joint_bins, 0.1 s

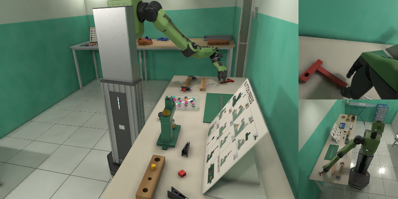R joints 19 37 56 -97 114, 380 -570 30, -1 -1 -100, -68 -74 2, 16, tips 15 25 125, 15 68 126, 6 43 74, -10 41 66. Torso joints 818. Base. Camera -1201 -788 574, 80 43 -41, 45 -89 -6

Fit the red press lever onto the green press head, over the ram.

128 128 127 130 128 44 128 128 128 128 128 128 128 128 128 128 128 128 128 128 128 128
